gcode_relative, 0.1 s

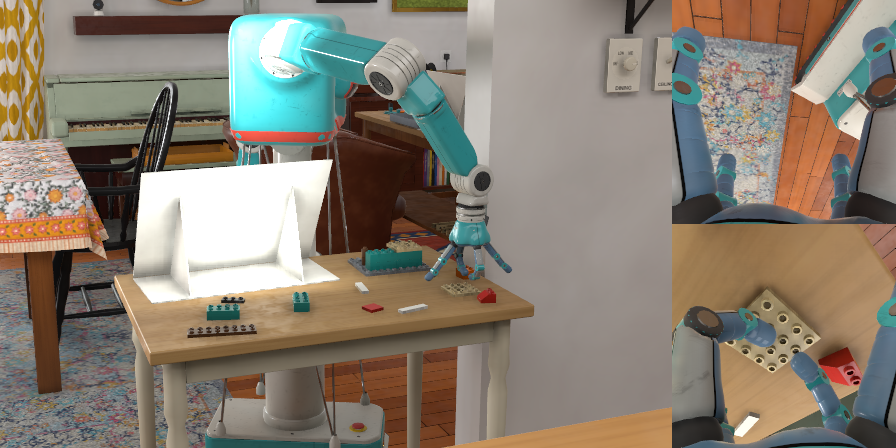R 435 -410 770, 0 -1 -100, 40 -92 1, 20, tips 0 -17 111, 94 0 110, 0 17 111, -92 0 112. L -131 349 476, 7 -3 -100, 97 -22 8, 126, tips 0 73 123, 73 0 123, 0 -73 123, -73 0 123. Base. Camera 338 -2334 1339, -9 97 -23, 100 10 0

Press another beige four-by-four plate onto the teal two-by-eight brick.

T1 G91 G1 X0.0 Y0.0 Z0.0 A0.0 B0.0 C0.0 S20.5
